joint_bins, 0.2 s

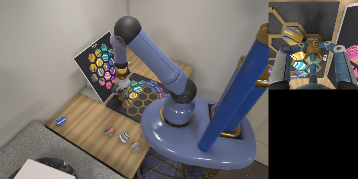R joints -1 38 -35 127 50 29 -23, 373 -174 41, 1 1 -100, 63 -78 0, 36, tips 0 -26 146, 23 14 146, -23 13 146. Torso joints 580. Base. Camera 168 542 892, 12 -66 -74, -99 -17 -1

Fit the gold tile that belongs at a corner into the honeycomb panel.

125 125 124 128 125 131 131 83 128 126 127 129 128 128 128 128 128 128 128 128 128
